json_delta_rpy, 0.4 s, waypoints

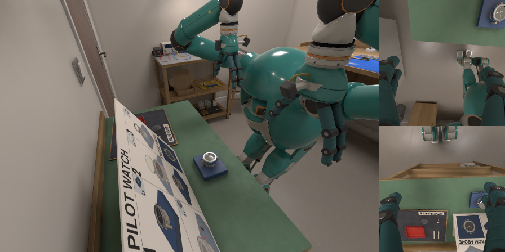R 304 5 241, 0 0 -100, 0 100 0, 126, tips 0 -75 146, 12 74 147, -12 74 147. L 349 368 239, 0 0 -100, 0 -100 0, 126, tips 0 75 145, 12 -74 147, -12 -74 147. Base. Camera 662 563 479, -27 -77 -57, -93 37 -5

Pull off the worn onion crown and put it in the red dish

{"right": {"position": {"x": 0.1, "y": -0.5, "z": 0.0}}, "left": {"position": {"x": 0.0, "y": -0.6, "z": 0.1}}, "base": {"forward": 14.0, "left": 58.7, "turn_left": -0.5}}
